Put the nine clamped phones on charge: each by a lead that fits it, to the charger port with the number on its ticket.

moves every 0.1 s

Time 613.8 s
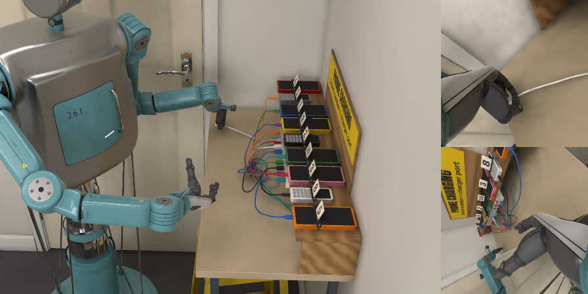C534 R486723536506479598558580513096t515488623i521606624m504606625e396701489 L499771673507600499486500401000t518463606i519448608m507457569e418728644

L497509482500490500500e506501500
L497512489500496500500e500498506
L498509495e499498506
hold
hold
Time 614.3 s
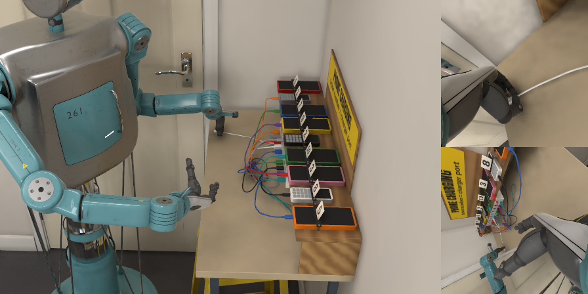C534 R486723536506479598558580513096t515488623i521606624m504606625e396701489 L498775668507600500492500400000t518463606i519448608m507457569e419728646

hold
Li500502499
Lt500501500i500497500m500500502
Lt500504501i499492500m500499503
Lt500506502i499490500m500499504
Lt500505500m500500502
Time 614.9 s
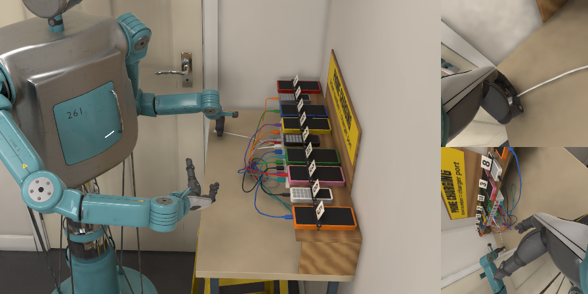C534 R486723536506479598558580513096t515488623i521606624m504606625e396701489 L498774668507600500492500400002t518465606i518441608m507456572e419728646

Lt500503500m500500502
Lt500502500
Lm500500502
L500496500e500498505
L500490500e501495513
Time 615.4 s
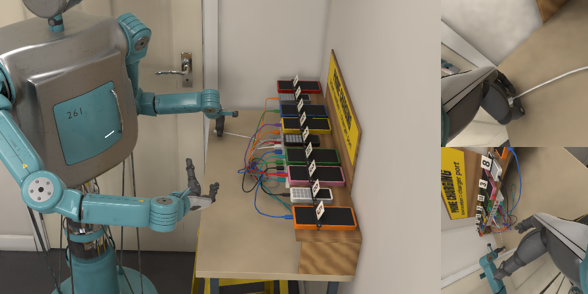C534 R486723536506480598558580513096t515488623i521606624m504606625e396701489 L498773668507600500492500400007t518469607i518438608m507456574e419728646

L500483500e502495515
L500479500e503496510
L500479500e503498506
L500484500
L500490500
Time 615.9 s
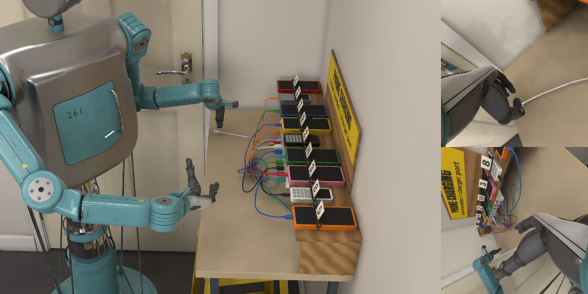C534 R486723536506479598558580513096t515488623i521606624m504606625e396701489 L498764668507600500492500400007t518469607i518438608m507456575e420726651

hold
hold
hold
L503497500500507500500
L507494500500515499500e495489522
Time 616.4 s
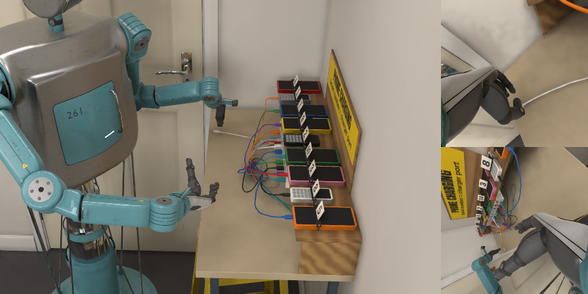C534 R486723536506479598558580513096t515488623i521606624m504606625e396701489 L499762668507600499485500401007t518469607i518438608m507456575e420725652

L509491500499522499500e493481535
L511490500498528500500t500499500e491479533
L513489500498531500500e490481525
L514488500499533499500e491479525
L514487500499534498500e493474530
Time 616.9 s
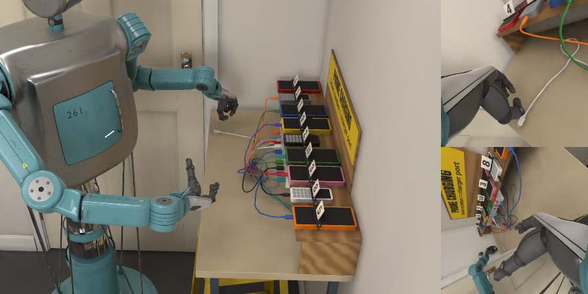C534 R486723536506479598558580513096t515488623i521606624m504606625e396701489 L506757668506600494437499423006t518468607i518437608m507456575e416715668

L514487500499534499500
L514487500498534499500
L515487500498534499500
L515488500498534499500e507475521
L514488500499534499500e509487511
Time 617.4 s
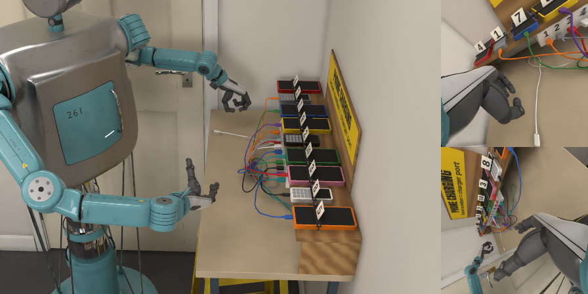C534 R486723536506480598558580513096t515488623i521606624m504606625e396701489 L513750668501599489403498475006t518468607i518437608m507456575e417700683

L512490500499533499500e510495506
L509493500499533499500e513500502
L503499500498534499500e513500502
L497505499498535500500
L493509499499535501500
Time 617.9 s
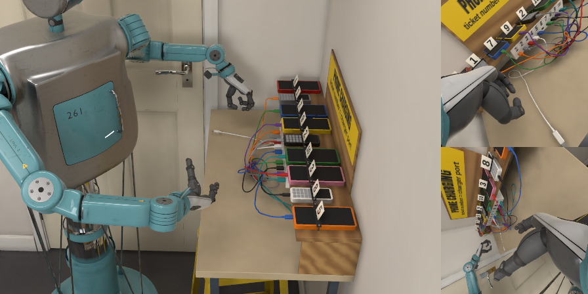C534 R486723536506479598558580513096t515488623i521606624m504606625e396702489 L515749668495599488407499536006t518468607i518437608m507456575e424697686

L492510499499534501500
L491511499499534501500
L491511499499534501500
L491511499499534501500
L491510499499534501500
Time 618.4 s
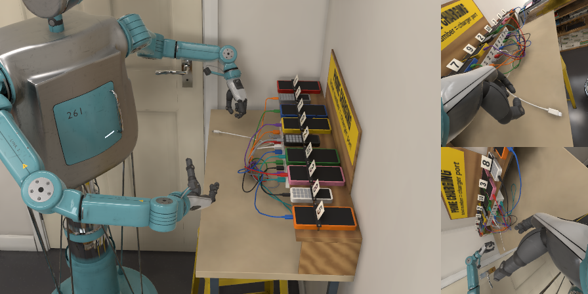C534 R486723536506480598558580513096t515488623i521606624m504606625e396702489 L510755667487599492445499584006t518468607i518437608m507456575e435695688

L491511499500534501500
L491511500500534501500
L492509500500531501500
L493508499499527501500
L495507499500521501500
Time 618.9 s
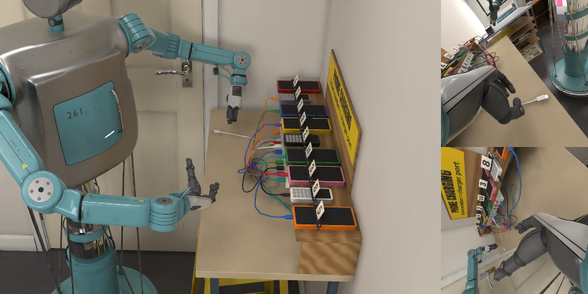C534 R486723536506480598558580513096t515488623i521606624m504606625e396702489 L505760667483599499494500600006t518468607i518437608m507456575e449694686

L496505500500514501500
L498502500500507500500
hold
hold
hold
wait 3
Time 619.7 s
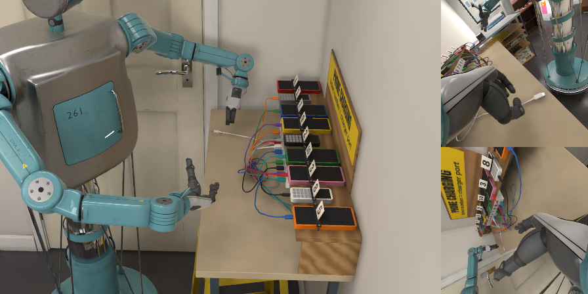C534 R486723536506479598558580513096t515488623i521606624m504606625e396702489 L504761667483599501507500600006t518468607i518437608m507456575e452693685

L494508500500503500500
L489516501500507500500
L486522502500508500500
L487524502500508500500
L491523501500505500500
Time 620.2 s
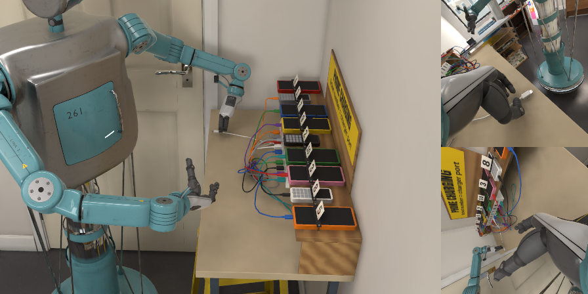C534 R486723536506480598558580513096t515488623i521606624m504606625e396702489 L499771668483599503519500598006t518468607i518437608m507456575e451696684

L497519500500502500500
L499512500
hold
Lt500501500
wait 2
Lt499496500i500505500
Lt500496501
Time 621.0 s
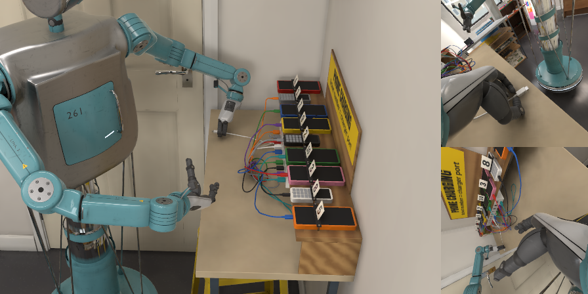C534 R486723536506479598558580513096t515488623i521606624m504606625e396702489 L498775668483599503519500598006t518468606i518438607m507456575e452698682

hold
L500501500i500505500
Lt500498500
Li501505500
Lt500502500i501505500
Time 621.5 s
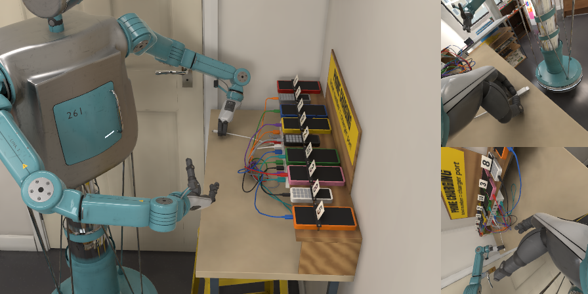C534 R486723536506479598558580513096t515488623i521606624m504606625e396702489 L498775668483599503519500598000t518464606i519445608m507456575e452698682

Lt500499499i500503499m500500499
Lt500497498i500503498m500500497
Lt500496499
Lm500500497
Lm500500497
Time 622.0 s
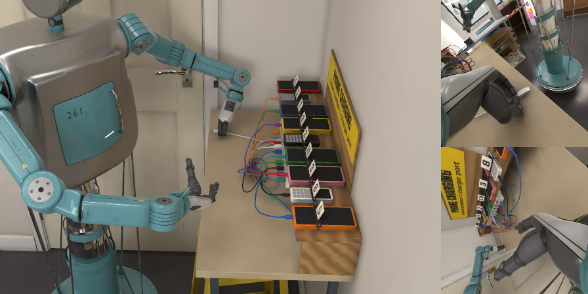C534 R486723536506479598558580513096t515488623i521606624m504606625e396702489 L498775668483599503519500598000t518463605i519448607m507456572e452698682

hold
hold
L500489500500498500500
L501478500500494500500
L502473501500485501500t500497499i500503499
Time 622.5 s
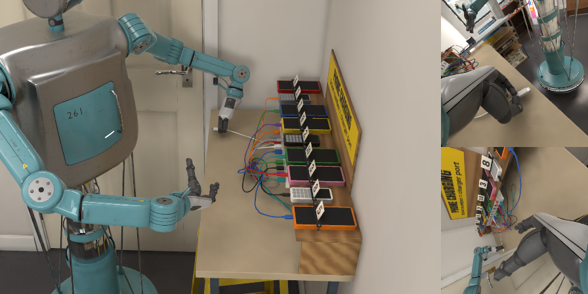C534 R486723536506479598558580513096t515488623i521606624m504606625e396702489 L499770668483599502515500599000t518463606i519448607m507456569e450696684

L504475502500476501500t501496498
L506479502500471501500i501504498e476494509
L506484502499469501500t501495498i501505498m500500499
L506486502499469500500t500494497i501506497
L506487502499469500500
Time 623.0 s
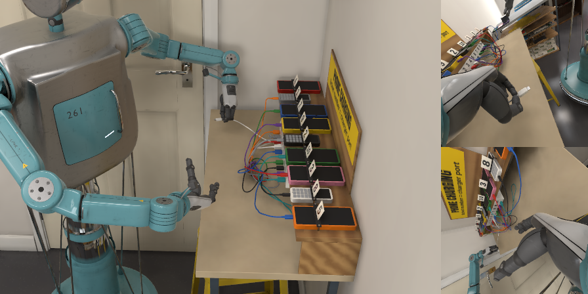C534 R486723536506480598558580513096t515488623i521606624m504606625e396701489 L501760668483598493465500594000t518462606i519448608m507456569e437695688

L505487501499469501500t501492496i502507496
L505487501500469501500
L505486502500469500500t501491496i501508495m500500499e471509494
L506486502499469500500t501490495i498508495e473511491
L506487502499468501500e476506493
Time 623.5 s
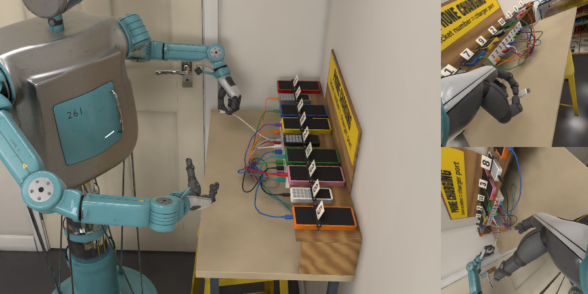C534 R486723536506479598558580513096t515488623i521606624m504606625e396701489 L504752669488598484420500560000t517462606i523449608m507456568e423698686

L507487504499469501500t502489494i498509494m500500499e479504494
L508487509499469500500e483513488
L510487513498469500500t503488493i500511493e487515487
L511487515498469500500e491511490
L511487516498469499500t503487493i503512492m500500499
